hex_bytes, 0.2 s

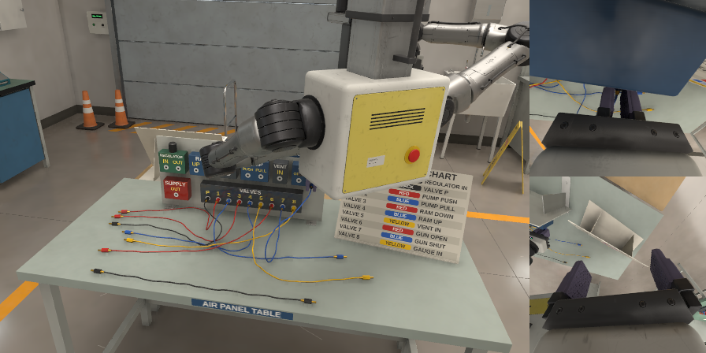R 500 302 1432, 0 100 0, 91 0 42, 94. L 180 632 1271, 1 99 10, 99 0 -17, 13. Base. Camera 828, 1 43 90, 100 -3 0

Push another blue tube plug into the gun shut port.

8008008008008008000008367F97F67E380A81AFFF800800800
